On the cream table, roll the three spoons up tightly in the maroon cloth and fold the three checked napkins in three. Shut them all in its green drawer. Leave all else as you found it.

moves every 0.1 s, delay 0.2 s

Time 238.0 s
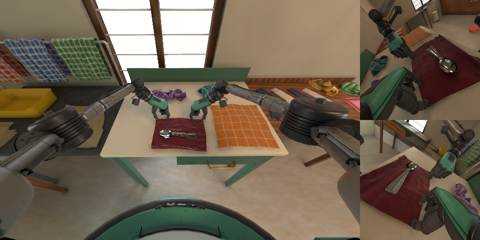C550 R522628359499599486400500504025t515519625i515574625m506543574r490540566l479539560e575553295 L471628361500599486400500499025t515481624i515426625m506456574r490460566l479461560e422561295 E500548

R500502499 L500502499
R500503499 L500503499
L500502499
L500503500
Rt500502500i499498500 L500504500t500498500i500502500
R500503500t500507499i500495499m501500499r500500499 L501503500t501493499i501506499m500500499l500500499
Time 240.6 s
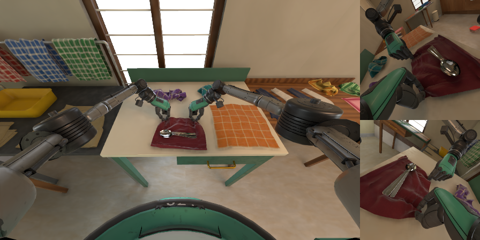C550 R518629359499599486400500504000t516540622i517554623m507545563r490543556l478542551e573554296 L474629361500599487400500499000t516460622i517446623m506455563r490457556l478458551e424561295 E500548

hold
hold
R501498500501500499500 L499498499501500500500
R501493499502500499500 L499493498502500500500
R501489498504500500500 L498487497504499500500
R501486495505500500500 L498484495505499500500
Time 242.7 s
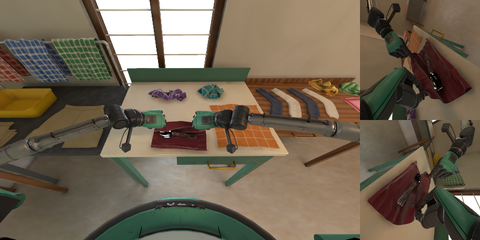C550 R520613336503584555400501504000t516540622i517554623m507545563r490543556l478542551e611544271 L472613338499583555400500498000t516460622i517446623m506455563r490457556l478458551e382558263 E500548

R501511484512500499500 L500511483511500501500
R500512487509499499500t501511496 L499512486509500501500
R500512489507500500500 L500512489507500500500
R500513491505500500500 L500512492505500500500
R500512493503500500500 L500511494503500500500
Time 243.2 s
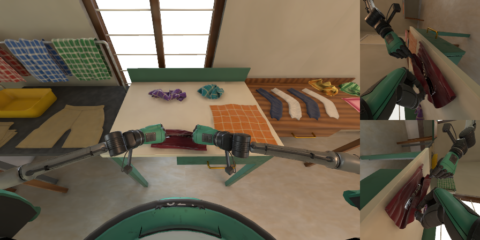C550 R520618327503568573400500504000t516540622i517555623m507545563r490543556l478542551e614554260 L472618328499568574400500498000t516460622i517446623m506455563r490457556l478458551e379563252 E500548

R501507496 L500507496502500501500
R500502499501500500500
R500500500
hold
hold
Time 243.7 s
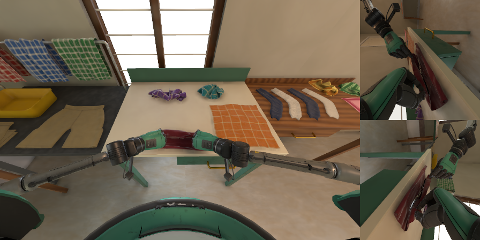C550 R520622325503565576400500504000t516540622i517555623m507545563r490543556l478542551e614558256 L472621326499564577400500498000t516460622i517446623m506455563r490457556l478458551e380566247 E500548

hold
R500501498502500500500 L499502497501500500500
R501502495504500499500 L499503495503500500500
R501504492505500499500 L499505493505500500500
R501505491506500500500 L499506492506500500500e501505487
R501507492506500500500 L499508492506500500500
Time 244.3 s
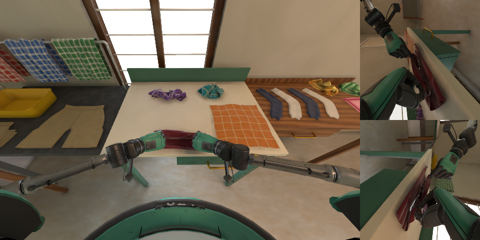C550 R520622323503562578400501504000t516540622i517555623m507545563r490543556l478542551e614559255 L472622324499562578400500499000t516460622i517446623m506455563r490457556l478458551e380567246 E500548

R501508493506500500500 L499508494507500500500
R501508494506500500500 L499509495506500500500
R500508494505500500500i502489496e499507494 L499509496505500500500
R500507495504500500500 L499508497504500500500
R500506496504500500500 L499507498504500500500
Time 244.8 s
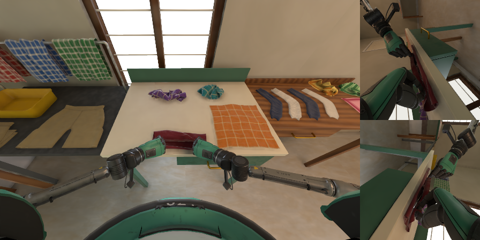C550 R520626320503553584400500504000t516540622i516555623m507545563r490543556l478542551e614564249 L471626322499554584400500499000t516460622i517446623m506455563r490457556l478458551e381571238 E500548

Rt501512496 L500503499
R500501499
hold
hold
Ri502488495
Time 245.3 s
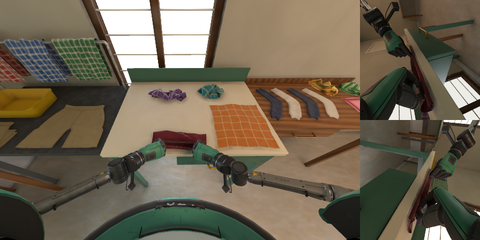C550 R520627319504550587400500504000t516540623i517555624m507545563r490543556l478542551e613565248 L471628321499550587400500499000t516460622i517446623m506455563r490457556l478458551e383574234 E500548

R500499502
R500497506 L500497500
R500495509 L500496501
R499494509 L499495501
R499495508 L499496501
R499495508 L500495501
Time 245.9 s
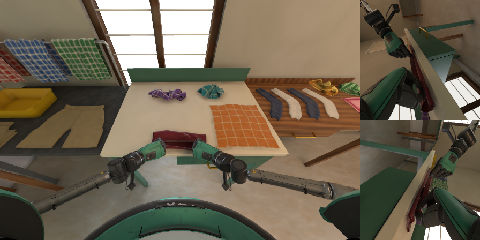C550 R520626321503550587400500504000t516540623i517555624m507545563r490543556l478542551e613565249 L471627321499550587400500499000t516460622i517446623m506455563r490457556l478458551e383574234 E500548

R500496506
R500497504 L500497500
R500498502499500500500t501510496i502490496m500500501r500500501 L499498499499500500500t501491497i501508497m500500501r500500501l500500501
R501498500498500500500t500501499i500499499m500499505r500499504l501498502 L499498498498500500500t500499500i500500499m500502503r500502503l500500503
R502496497495500500500t499492501i499507501m499499510r500498508l501497505 L498497497496499500500t499508502i498492502m500500506r500501505l501502506
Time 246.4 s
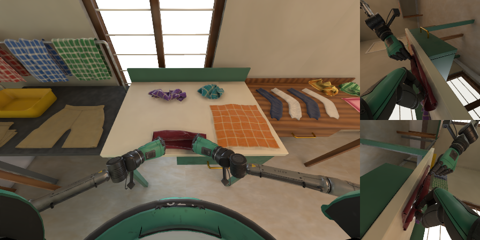C550 R520624324503550587400500504000t516540623i517555624m507545563r490543556l478542551e613565251 L471625321499550587400500499000t516460622i517446623m506455563r490457556l478458551e382573235 E500548

R502494495492501500500t499486502i498512502m499500507r500499506l501498508 L498494496493499500500t499513502i498487502m500501507r500502505l501502507
R501492495490503501500t499486502i498512502m500500503 L498491496490497500500t499513502i498488502
R501491495488505501500t500492501m500500502r500500502 L498490497488495499500m500500502r500500502l500501503
R501489495487508502500i500502500m500500502r500500502 L499489497487492498500t500503500i500498500m500500502r500500502
R501488495487510502500m500500502 L499488498486490498500m500500502r500500502
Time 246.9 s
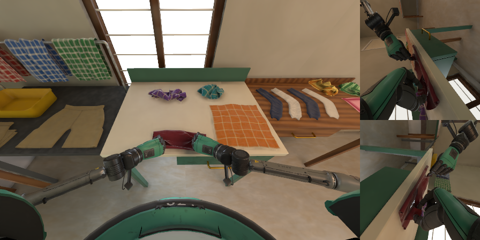C550 R521623323505558581400500506011t515529624i515565625m506544571r490541563l479539558e614561253 L470623320497558582400500497010t515471624i515435625m506457570r490459562l479460558e379568239 E500548

R500489496487511502500m500500502r500499501 L500488498486488498500m500500502r500500502
R500489497486513503500r500499501 L500488499486487498500m500500502r500500502
R499490497486514503500 L500489499486486497500m500500502
R499491497487514503500 L500491500487486497500
R499493498488514503500 L500493500488486496500
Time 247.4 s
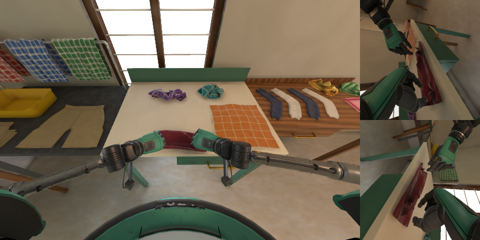C550 R521618320514576564403499523014t515526625i515567626m506543574r490540565l479539559e614557257 L469618318486576564402501479014t515474624i515432625m507457573r490459565l479461559e379566244 E500548

R499495499490514504500 L500495501489486496500
R499497499491513504500 L500497501490487496500
R499499499491512505500 L500498502491487496500
R500499500491513505500e496501507 L500499502492488495500
R500499500492513505500 L500499502492488495500
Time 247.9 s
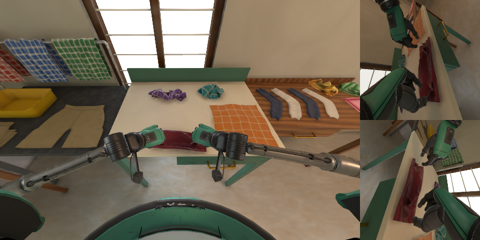C550 R521615318522587545410500544014t515526625i515567626m506543574r490540566l479539559e612559261 L469616317479587544409500458014t515474624i515432625m507457574r490459566l479461559e383570248 E500548

R500499500493514505500 L500499501492487495500
R500499500493514505500 L500499501492487495500
R500499500493514506500 L500499501492487495500
R500499500493514506500 L500499502493487495500
R500500500493514506500t500501500 L500499502493487494500
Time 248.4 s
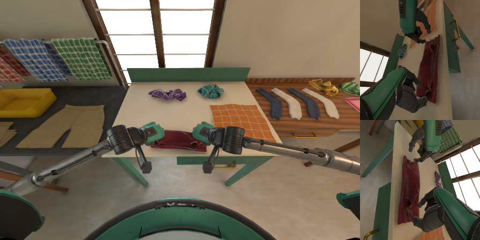C550 R521615317522595524424501565014t515526625i515567626m506543574r490540566l479539559e610560263 L469615317479595524423499437014t515474624i515432625m507457574r490459566l479461559e386575249 E500548

R500500500494514506500 L500500501494487494500
R500499500494514506500 L500500501494487494500
R500499500495514506500 L500499501495487495500
R500499500495514506500 L500499500495488495500
R500500500496514506500 L499500500495488495500
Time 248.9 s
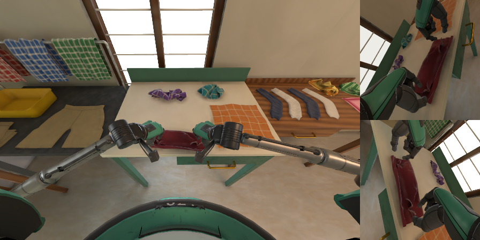C550 R521615316515598508442502582014t515527625i515567626m506543574r490540566l479539559e608562263 L469615317486599509439498421014t515474624i515432625m507457574r490459566l479461559e390578250 E500548

R501500500496513506500 L499500501495488494500t500498500i500503500
R500500500496513505500 L500500501496488494500t501494499i501507499m500500498r500500499l500500499
R501500500497513505500e498501501 L500499501497489495500t500498500i500502500m499500500r500500501l501500500
R500500500497513505500 L500500500497489496500t500501500i500498500m500500501l500500501
R501500500497512505500 L500500500497489496500r500500501l500500501
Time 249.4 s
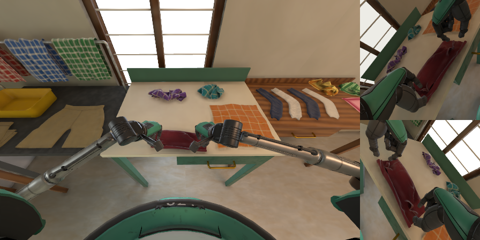C550 R521615316506600498463504593013t515527625i515567626m506543574r490540566l479539559e607565263 L469615317495600498457496410011t515472624i516435625m507457574r490459565l479461559e392581249 E500548

R500500500498512505500 L500500500497490496500i499498500
R500500500498511504500i500499500 L500499500498490496500
R500499500498511504500 L500500500498491496500
R500499500498510504500 L501500500499491496500
R500500500499509503500 L500500500499492497500e502501498
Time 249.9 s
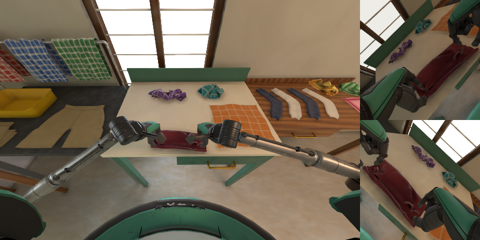C550 R520615316496600494484506598013t515527625i515567626m506543574r490540566l479539559e606566263 L470615317503600493474494404012t515473624i515434625m507457575r490460566l478461560e395584247 E500548

R500500500499507502500 L500499500499494498500
hold
L500500500
L500500499500500500500
hold
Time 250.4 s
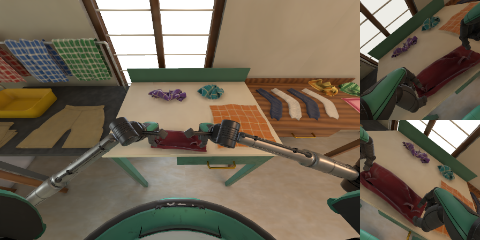C550 R520616316490599492497508600013t515527625i516566626m506543574r490540566l479539559e605568262 L470616317509599491485493401012t515473624i515434625m507457575r490460566l478461560e396585246 E500548

R500499500501498500500 L500500500
R499499501501495500500
R499500501501492500500i500501500
R498500502501491500500
R498500502501490500500t500499500
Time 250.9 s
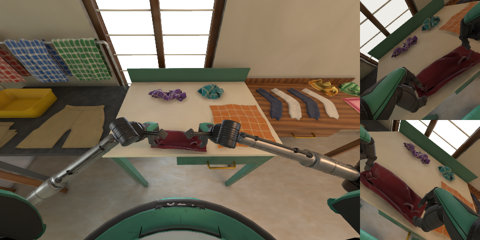C550 R520615316491599493494507600013t515527625i516566626m506543574r490540566l479539559e606567262 L470616317509599491486493401012t515473624i515434625m507457575r490460566l478461560e396585246 E500548

R498500502501489500500
R498500502501488500500
R498500502502487500500
R498500502502487500500t500499500i500501500
R498500502502487499500
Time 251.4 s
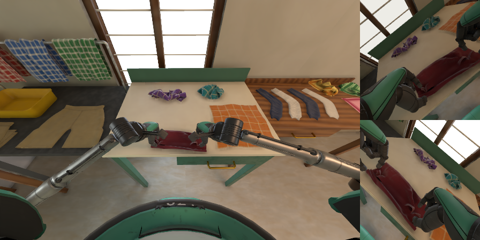C550 R519616317492599493476505597014t515526625i516567626m506544574r490540566l479539559e607565262 L470616317509599491485493401012t515473624i515434625m507457575r490460566l478461560e396585246 E500548

R497500502502486499500i499501500
R497500502502485499500
R498500502502485499500
R498500502503485499500i500501500
R497500502503484499500
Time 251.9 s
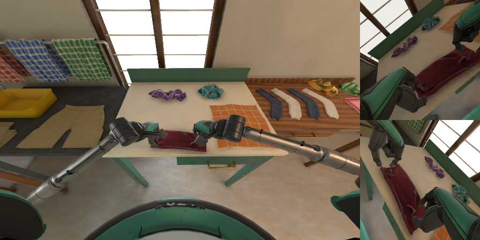C550 R518616318495600495453502588016t515525625i515568626m506544574r490540566l479539559e609563262 L470616317509599491485493401012t515473624i515434625m507457575r490460566l478461560e396585246 E500548

R497500501503484498500
R498500501503484498500t500499500
R498500501503484498500
R498501501503483498500
R497501500504482498500
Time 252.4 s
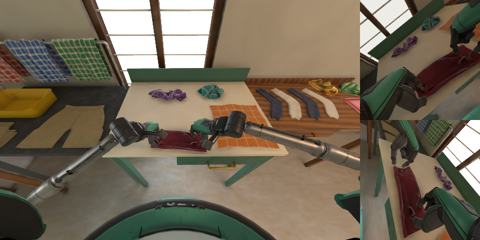C550 R517616319499600499431500572016t515525625i515569626m506544574r490540566l479539559e609560263 L470616317509599491485493401012t515473624i515434625m507457575r490460566l478461560e396585246 E500548

R497502499505482498500
R498502500506481497500
R498502500506481497500
R498502500506482497500
R498503499507483498500e500495504
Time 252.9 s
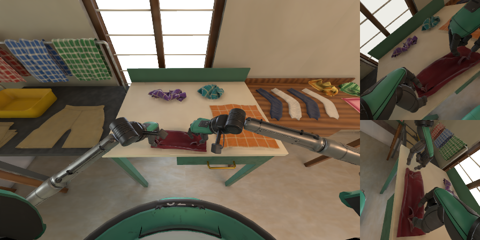C550 R516617320502600506413499550017t515524625i515569626m506544574r490540566l479539559e609559265 L470616317509599491485493401012t515473624i515434625m507457575r490460566l478461560e396585246 E500548

R499504499507484498500
R500504500507486498500
R499504499506488498500
R499505499505490498500
R499505499504493499500
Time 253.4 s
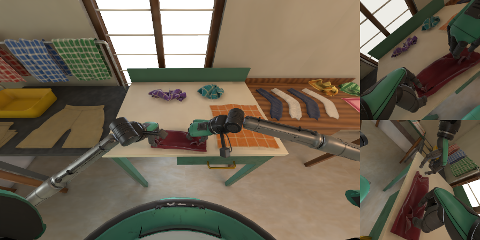C550 R515618320503598519402499519017t515524625i515569626m506544574r490540566l479539559e609557267 L470616317509599491485493401012t515473624i515434625m507457575r490460566l478461560e396585246 E500548

R500505500504495499500
R501507499503496499500
R501508499503497500500
R500510499503498500500
R500510500
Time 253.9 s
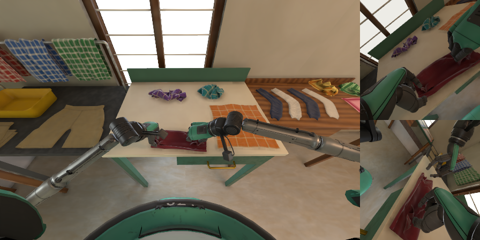C550 R515621320502596527400500506017t515524625i515569626m506544574r490540566l479539559e609557267 L470616317509599491485493401012t515473624i515434625m507457575r490460566l478461560e396585246 E500548

R499510499502499500500
R500507499
hold
hold
hold
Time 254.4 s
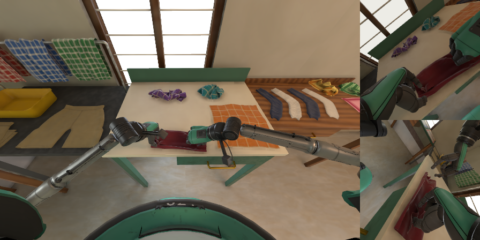C550 R515626320501595531400500504017t515524625i515569626m506544574r490540566l479539559e608559266 L470616317509599491485493401012t515473624i515434625m507457575r490460566l478461560e396585246 E500548

hold
Rt500506500i500494500
hold
Rt500506500i500494500
Rt500505500i500494500
Rt500505500i501494500
Rt500505500i501494500
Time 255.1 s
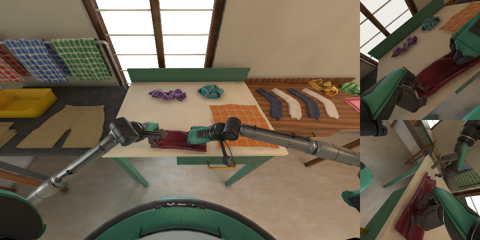C550 R515626320501595531400500504009t515530625i515563626m506544574r490540566l479539559e609559266 L470616317509599491485493401012t515473624i515434625m507457575r490460566l478461560e396585246 E500548

Rt500505500i501494500
Rt500505500i501494500
Rt500505499i501494499
Rt500506500i501493499
Ri501494498
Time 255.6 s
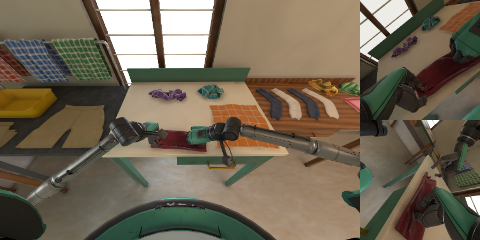C550 R515626320501595531400500504000t515537625i516555626m506544574r490540566l479539559e609559266 L470616317509599491485493401012t515473624i515434625m507457575r490460566l478461560e396585246 E500548

Rt500506500
Rt500506498
Rt501514496i501490497m500500498r500500499l500500499
Rt502520494i502485494m500500497r500500497l500500497
Rt502522493i503483493m500500497l501500497
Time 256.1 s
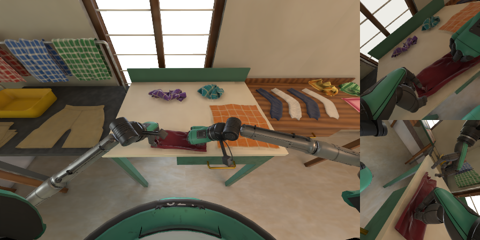C550 R515626320501595531400500504000t515537626i517551625m506544574r490540566l479539559e609559266 L470616317509599491485493401012t515473624i515434625m507457575r490460566l478461560e396585246 E500548

Rm500500497r500500497
Rm500500497r500500497l501501498
Rm500500497l500500498
Rm500500497r500500497l500500498
Rm500500497r500501497l500500498
Rm500500497l500501498
Rm500500497r500501498l500501498
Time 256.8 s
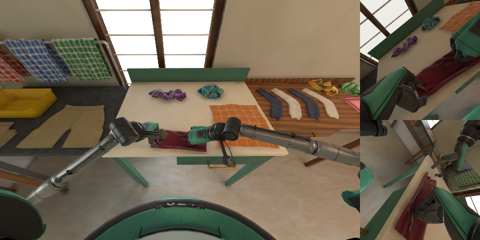C550 R515626320501595531400500504000t514539626i516552626m506544569r490540561l479540555e609559266 L470616317509599491485493401012t515473624i515434625m507457575r490460566l478461560e396585246 E500548

R500498501501500500500m500500497r500501498l500501498
R500495502502500500500m500501498
R499493504502500500500r500501499l500501499
R499491505502500500500m500501499r500501499
R500491507502500500500
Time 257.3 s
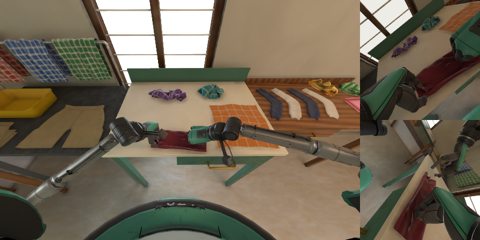C550 R515625320501595532400500504000t514539626i516552626m506544564r490541557l478541552e609559266 L470616317509599491485493401012t515473624i515434625m507457575r490460566l478461560e396585246 E500548

R500491508r499501499
R500492510
R500493511
R500494512
R500495512
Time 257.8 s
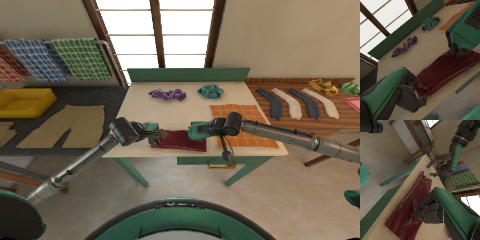C550 R515621324501594534400500504000t514539626i516552626m506545563r490543556l478542551e608558267 L470616317509599491485493401012t515473624i515434625m507457575r490460566l478461560e396585246 E500548

R500496511
R500497510
R500498507
hold
hold
